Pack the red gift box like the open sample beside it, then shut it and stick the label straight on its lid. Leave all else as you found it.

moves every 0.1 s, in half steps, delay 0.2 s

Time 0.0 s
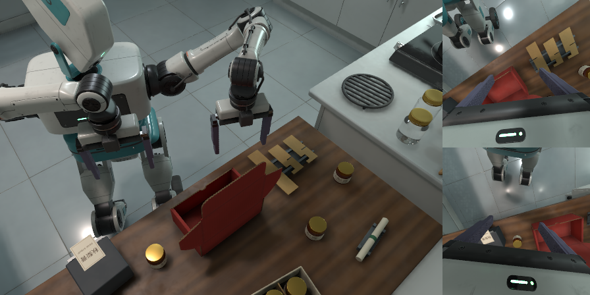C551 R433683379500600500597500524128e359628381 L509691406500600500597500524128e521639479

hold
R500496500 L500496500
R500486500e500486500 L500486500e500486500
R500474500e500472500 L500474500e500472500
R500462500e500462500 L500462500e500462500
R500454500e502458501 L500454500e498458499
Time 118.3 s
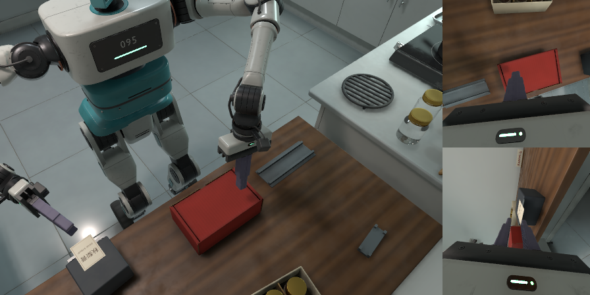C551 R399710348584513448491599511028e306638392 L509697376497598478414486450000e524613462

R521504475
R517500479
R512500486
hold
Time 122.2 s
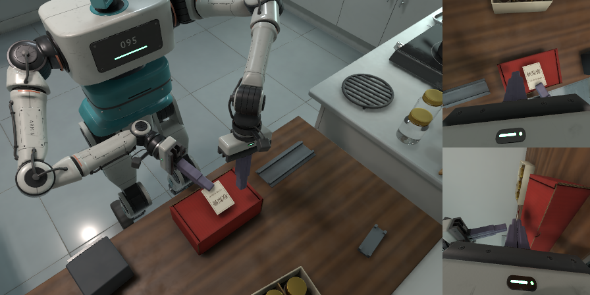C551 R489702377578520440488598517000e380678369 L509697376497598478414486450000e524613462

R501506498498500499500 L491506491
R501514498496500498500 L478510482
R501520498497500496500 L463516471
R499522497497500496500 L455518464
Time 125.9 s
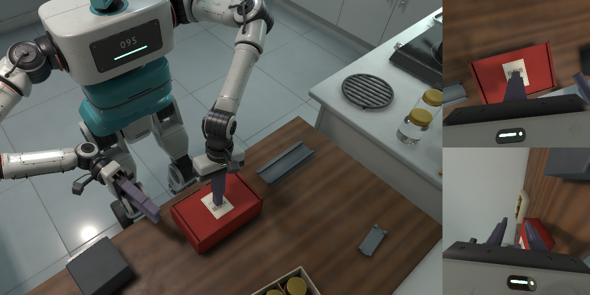C551 R454699352578517440489598515050e336660369 L492711372497598478414486450000e517617453

L487516518
L496518503
hold
L500496500
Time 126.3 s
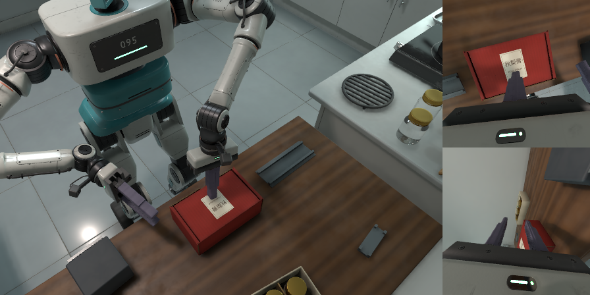C551 R454699352578517439490598514050e336659369 L489713377497597478414486450000e518615455

L500478500
L512454512499500502517
L534436539
L551428559500500500534
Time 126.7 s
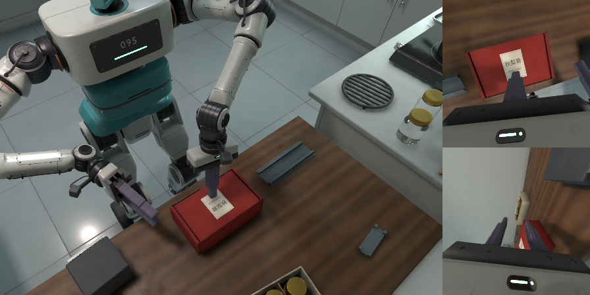C551 R454699352578517439490598515050e336659369 L490708378497598478414486450000e519613457

L555428565e536456580
L553430564502500501539e531462582
L555430565
L549438558502500501509
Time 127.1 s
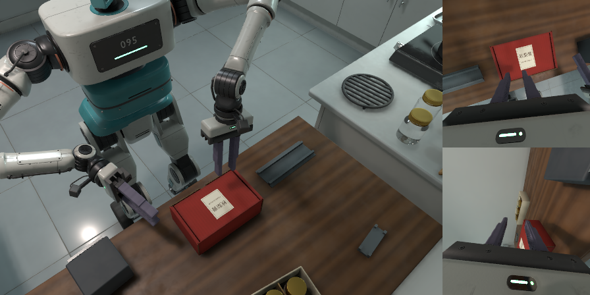C551 R454699352578517439490598514050e336659369 L501692391497597477414485450051e527604474

L538452546
L522470527
L511486510
L502498501501500498500
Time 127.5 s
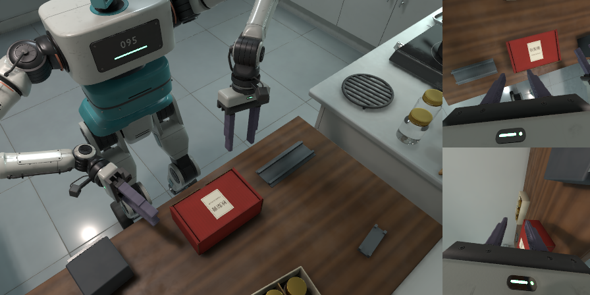C551 R454699352578517439490598514050e336659369 L510681401496597478414485450060e531601488

hold
hold
hold
hold
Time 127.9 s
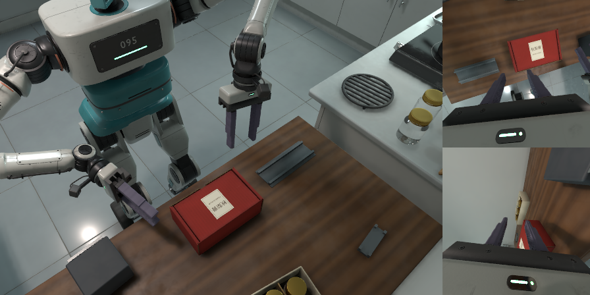C551 R454699352578517439490598514050e336659369 L510681402497597478414486450060e531601488

hold
hold
hold
hold
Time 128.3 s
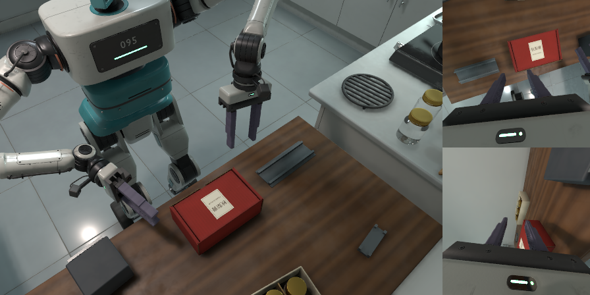C551 R454699352578517439490598514050e336659369 L510681402497597478414486450060e531601488

hold
hold
hold
hold
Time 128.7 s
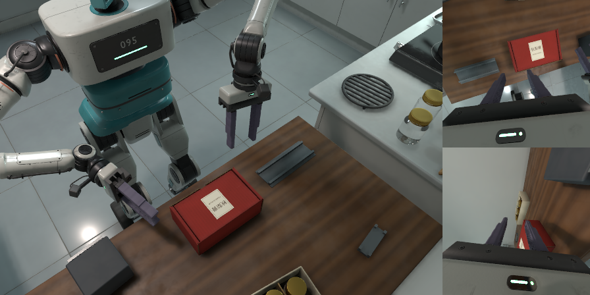C551 R454699352578517439490598514050e336659369 L510681402497597478414486450060e531601488

done
